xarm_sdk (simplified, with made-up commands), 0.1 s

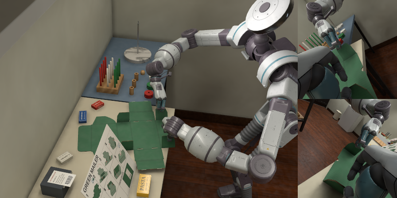R 607 -111 865, 5 17 -98, -1 99 17, 6, tips 24 40 132, 26 79 135, 8 54 92. L 609 118 867, 5 -18 -98, -1 98 -18, 6, tips 24 -40 132, 26 -79 135, 8 -54 93. Base. Camera 1009 1578 2243, -15 -79 -60, -99 17 3
right.set_servo_cartesian([607.4, -111.3, 864.8, 170.4, 2.9, 179.9])
right.set_gripper_position(41)
right.move_thumb(23.8, 40.3, 131.5)
right.move_index(26.1, 79.0, 135.2)
right.move_middle(8.3, 53.9, 92.4)
left.set_servo_cartesian([608.8, 117.7, 866.6, -169.3, 2.9, -179.0])
left.set_gripper_position(43)
left.move_thumb(24.2, -40.4, 131.8)
left.move_index(26.2, -79.1, 135.2)
left.move_middle(8.5, -54.5, 93.4)
base.move(0.0, 0.0, 0.0)

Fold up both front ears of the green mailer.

right.set_servo_cartesian([607.7, -70.9, 853.7, 166.3, 2.6, 179.7])
right.set_gripper_position(22)
right.move_thumb(24.2, 42.5, 131.4)
right.move_index(25.9, 79.0, 135.1)
right.move_middle(8.3, 53.9, 92.5)
left.set_servo_cartesian([609.4, 78.5, 857.3, -165.4, 2.8, -178.8])
left.set_gripper_position(33)
left.move_thumb(24.4, -41.3, 131.7)
left.move_index(26.3, -78.4, 135.2)
left.move_middle(7.7, -54.5, 93.0)
base.move(0.1, 0.2, 0.0)
